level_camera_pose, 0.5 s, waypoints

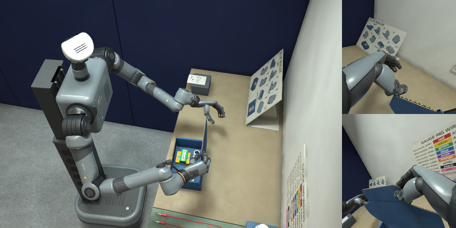R 111 1314 850, 26 36 90, 94 -29 -16, 0, tips 17 37 123, 24 52 125, 6 50 123, -13 48 121. L 213 1409 1141, 48 61 -63, -80 1 -60, 51, tips 17 -13 123, 27 -80 125, 6 -81 124, -16 -81 121. Base. Camera 2406, -2 77 64, 100 2 0
R528828462526536590594471484000t500500500i500500500m500500500r500500500 L553852535548561437420501440051t500500500i500500500m500500500r500500500 B500500500

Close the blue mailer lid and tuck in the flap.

R523831463539529587576437487000t502523491i498481492m500496498 L540853534556561444429501430052t500501501i500501500
